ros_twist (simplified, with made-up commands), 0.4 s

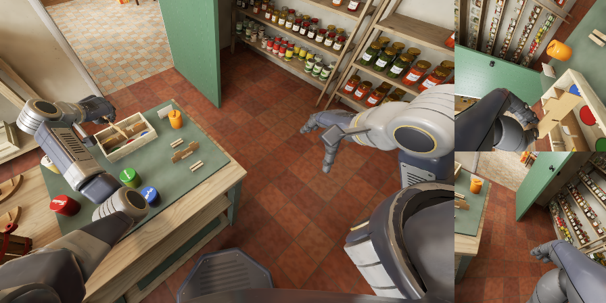R 329 -274 1049, 0 0 -100, 100 0 0, 96, tips 15 -12 123, 21 106 124, 4 106 125, -13 107 122, -28 104 102. L 656 323 921, 42 23 -88, -66 74 -13, 0, tips 15 -40 124, 24 -52 126, 6 -54 125, -10 -42 56, -21 -40 54. Base. Camera 103 -14 1428, 55 -10 -83, -18 -98 0

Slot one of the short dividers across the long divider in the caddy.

right_twist: {linear: {x: 0.000, y: 0.001, z: 0.000}, angular: {x: 0.00, y: 0.00, z: 0.00}}
right_gripper: {position: 0.096}
right_thumb: {thumb_x: 0.000, thumb_y: 0.000, thumb_z: 0.000}
right_index: {index_x: 0.000, index_y: 0.000, index_z: 0.000}
right_middle: {middle_x: 0.000, middle_y: 0.000, middle_z: 0.000}
right_ring: {ring_x: 0.000, ring_y: 0.000, ring_z: 0.000}
right_little: {little_x: 0.000, little_y: 0.000, little_z: 0.000}
left_twist: {linear: {x: 0.017, y: 0.048, z: -0.041}, angular: {x: 0.03, y: -0.02, z: -0.46}}
left_gripper: {position: 0.000}
left_thumb: {thumb_x: 0.000, thumb_y: 0.000, thumb_z: 0.000}
left_index: {index_x: 0.000, index_y: 0.000, index_z: 0.000}
left_middle: {middle_x: 0.000, middle_y: 0.000, middle_z: 0.000}
left_ring: {ring_x: 0.000, ring_y: 0.000, ring_z: 0.000}
left_little: {little_x: 0.000, little_y: 0.000, little_z: 0.000}
cmd_vel: {linear: {x: 0.000, y: 0.000}, angular: {z: 0.000}}
